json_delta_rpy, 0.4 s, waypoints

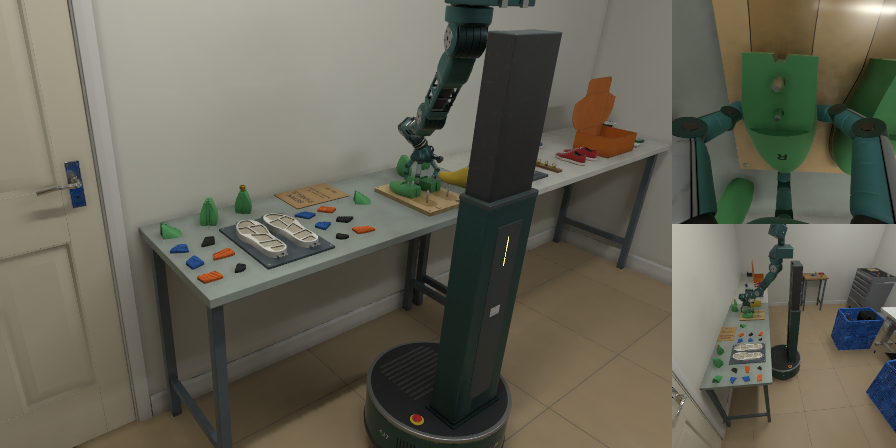R 448 -275 37, 0 -1 -100, 45 89 -1, 100, tips 0 -56 153, 41 24 152, -61 35 153. Base. Camera -966 1275 776, 71 -56 -42, -61 -79 3

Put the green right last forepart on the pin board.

{"arm": {"position": {"x": -0.4, "y": 0.2, "z": -1.0}, "rotation": {"roll": 0.1, "pitch": -0.4, "yaw": 0.1}, "grip": 0.72, "thumb": {"thumb_x": 0.0, "thumb_y": -11.1, "thumb_z": 0.0}, "index": {"index_x": 10.9, "index_y": 5.9, "index_z": -0.2}, "middle": {"middle_x": 0.0, "middle_y": 0.0, "middle_z": 1.8}}, "base": {"forward": -0.2, "left": 0.0, "turn_left": 0.0}}
